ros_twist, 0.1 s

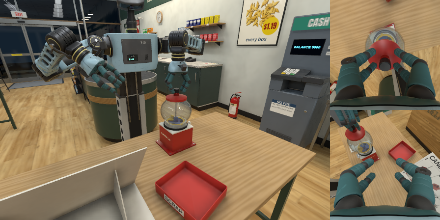R 514 -261 386, 36 64 -68, 87 -49 0, 46, tips 19 -31 131, 19 31 131, -19 31 131, -19 -31 131. L 508 22 319, -1 0 -100, -33 -94 0, 37, tips 19 27 131, 19 -27 131, -19 -27 131, -19 28 131. Base. Camera 1100 -418 519, -78 49 -38, 53 85 -1

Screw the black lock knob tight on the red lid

right_twist: {linear: {x: 0.000, y: 0.000, z: 0.000}, angular: {x: 0.00, y: 0.00, z: 0.00}}
right_gripper: {position: 0.046}
right_thumb: {thumb_x: 0.000, thumb_y: 0.000, thumb_z: 0.000}
right_index: {index_x: 0.000, index_y: 0.000, index_z: 0.000}
right_middle: {middle_x: 0.000, middle_y: 0.000, middle_z: 0.000}
right_ring: {ring_x: 0.000, ring_y: 0.000, ring_z: 0.000}
left_twist: {linear: {x: -0.006, y: 0.037, z: 0.000}, angular: {x: 0.00, y: 0.03, z: 1.99}}
left_gripper: {position: 0.037}
left_thumb: {thumb_x: 0.000, thumb_y: 0.000, thumb_z: 0.000}
left_index: {index_x: 0.000, index_y: 0.000, index_z: 0.000}
left_middle: {middle_x: 0.000, middle_y: 0.000, middle_z: 0.000}
left_ring: {ring_x: 0.000, ring_y: 0.000, ring_z: 0.000}
cmd_vel: {linear: {x: 0.000, y: 0.000}, angular: {z: 0.00}}
